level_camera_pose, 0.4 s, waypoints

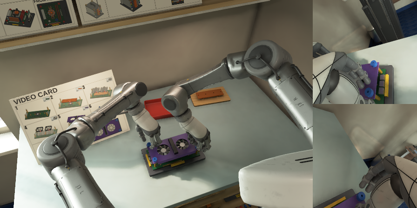R 141 823 570, 0 100 0, 79 0 -62, 31, tips 15 27 134, 25 74 136, 7 74 135, -11 43 71. L -58 822 582, 0 100 0, -79 0 61, 31, tips 15 -27 134, 25 -74 136, 7 -74 135, -11 -44 72. Base. Camera 1734, -2 72 70, 100 3 0
R535706392500600500579500438031t500500500i500500500m500500500r500500500 L485706396500600500421500561031t500500500i500500500m500500500r500500500 B500500500

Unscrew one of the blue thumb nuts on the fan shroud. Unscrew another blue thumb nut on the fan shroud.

R535707392500600500579500439011t502510500i500490500m500490500 L485707396500600500421500561011t502491500i500510500m500510500
